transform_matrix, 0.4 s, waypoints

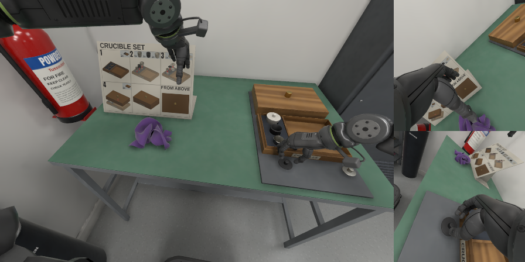R 467 -240 50, 0 0 -100, 42 91 0, 30, tips 13 18 105, 20 60 106, 5 61 105, -9 34 55, -18 33 50. L 556 117 270, 0 0 -100, -100 0 0, 81, tips 13 10 103, 18 -89 104, 3 -90 105, -11 -90 102, -24 -88 86. Base. Camera 133 11 476, 69 11 -72, 15 -99 0
right matrix: -0.910 0.415 -0.002 0.467 0.415 0.910 -0.001 -0.240 0.001 -0.002 -1.000 0.050; gripper: 0.030; thumb: 0.013 0.018 0.105; index: 0.020 0.060 0.106; middle: 0.005 0.061 0.105; ring: -0.009 0.034 0.055; little: -0.018 0.033 0.050
left matrix: 0.000 -1.000 -0.002 0.556 -1.000 0.000 0.002 0.117 -0.002 0.002 -1.000 0.270; gripper: 0.081; thumb: 0.013 0.010 0.103; index: 0.018 -0.089 0.104; middle: 0.003 -0.090 0.105; ring: -0.011 -0.090 0.102; little: -0.024 -0.088 0.086
base: 0.000 0.000 0.000

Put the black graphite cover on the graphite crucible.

right matrix: -0.906 0.422 -0.002 0.469 0.422 0.906 -0.001 -0.238 0.001 -0.002 -1.000 0.027; gripper: 0.017; thumb: 0.013 0.025 0.105; index: 0.020 0.052 0.106; middle: 0.005 0.056 0.105
left matrix: 0.000 -1.000 -0.001 0.556 -1.000 0.000 0.001 0.118 -0.001 0.001 -1.000 0.270
